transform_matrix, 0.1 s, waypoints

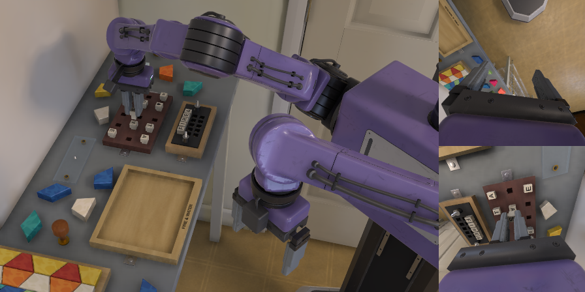R 265 -631 83, 0 -1 -100, 58 -82 1, 15. L 419 -68 280, 0 0 -100, 0 100 0, 94. Camera 821 213 973, -50 -49 -71, -73 68 5
right matrix: 0.816 0.578 0.003 0.265 0.578 -0.816 -0.006 -0.631 -0.001 0.007 -1.000 0.083; gripper: 0.015
left matrix: -1.000 -0.002 0.000 0.419 -0.002 1.000 0.001 -0.068 0.000 0.001 -1.000 0.280; gripper: 0.094

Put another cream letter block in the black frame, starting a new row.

right matrix: 0.813 0.582 -0.004 0.199 0.582 -0.813 0.000 -0.543 -0.003 -0.002 -1.000 0.084; gripper: 0.000
left matrix: -1.000 -0.008 0.000 0.419 -0.008 1.000 -0.001 -0.067 0.000 -0.001 -1.000 0.280
